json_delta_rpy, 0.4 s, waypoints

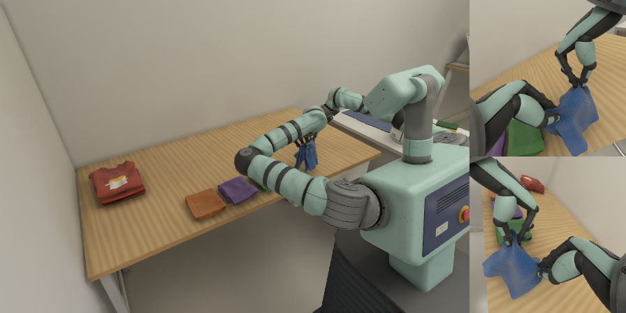R 555 -73 929, -25 18 -95, 80 60 -10, 0, tips 13 29 104, 18 40 105, 4 42 102. L 522 -3 930, -4 -31 -95, -98 -15 9, 5, tips 16 -27 105, 18 -42 106, 4 -46 103. Base. Camera -200 691 1523, 74 -38 -55, -48 -88 -4

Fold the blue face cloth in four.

{"right": {"position": {"x": -50.4, "y": 15.6, "z": 5.8}, "rotation": {"roll": -1.9, "pitch": 4.7, "yaw": -10.6}, "thumb": {"thumb_x": 4.9, "thumb_y": 33.2, "thumb_z": -17.8}, "index": {"index_x": -3.9, "index_y": -23.8, "index_z": -14.3}, "middle": {"middle_x": 0.0, "middle_y": -4.5, "middle_z": -2.8}}, "left": {"position": {"x": -36.9, "y": 20.0, "z": 5.6}, "rotation": {"roll": -1.8, "pitch": 4.7, "yaw": -10.4}, "grip": 0.01, "thumb": {"thumb_x": 1.6, "thumb_y": -34.6, "thumb_z": -17.5}, "index": {"index_x": -4.3, "index_y": 25.9, "index_z": -15.0}, "middle": {"middle_x": -0.2, "middle_y": 6.6, "middle_z": -3.4}}, "base": {"forward": 0.0, "left": -0.2, "turn_left": 0.0}}
